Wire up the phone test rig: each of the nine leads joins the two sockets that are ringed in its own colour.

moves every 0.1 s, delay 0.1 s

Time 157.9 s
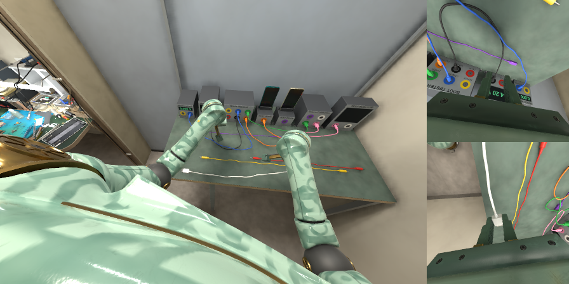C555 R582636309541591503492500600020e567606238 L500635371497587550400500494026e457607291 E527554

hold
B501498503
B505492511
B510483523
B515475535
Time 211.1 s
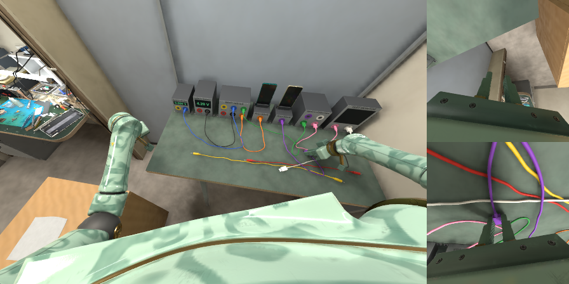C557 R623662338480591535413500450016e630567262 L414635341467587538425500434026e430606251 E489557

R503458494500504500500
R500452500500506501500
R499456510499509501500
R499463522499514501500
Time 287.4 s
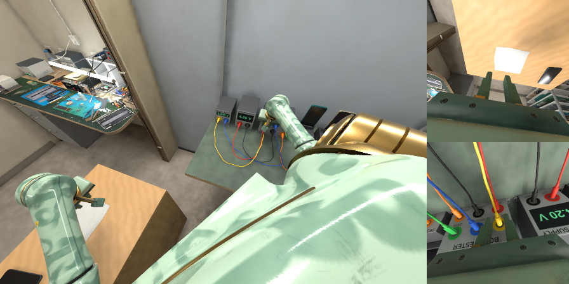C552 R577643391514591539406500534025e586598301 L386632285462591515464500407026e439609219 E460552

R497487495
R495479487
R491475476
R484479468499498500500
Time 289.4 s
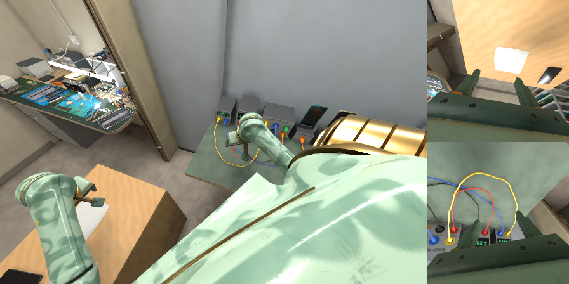C552 R529632351492591540402500480076e583606283 L386632285462591515464500407075e439609219 E460552

hold
hold
hold
hold
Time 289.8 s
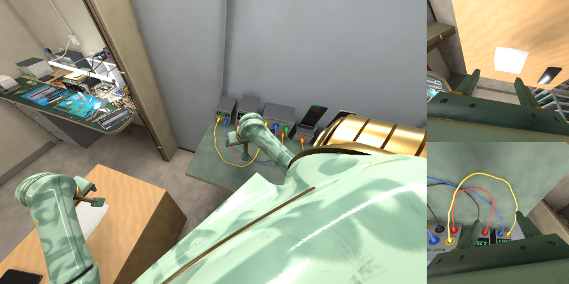C552 R529632351492591540402500480076e583606283 L386632285462591515464500407075e439609219 E460552

hold
hold
hold
hold
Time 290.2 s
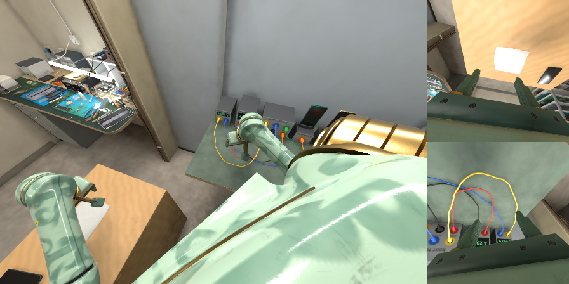C552 R529632351492591540402500480076e583606283 L386632285462591515464500407075e439609219 E460552

done
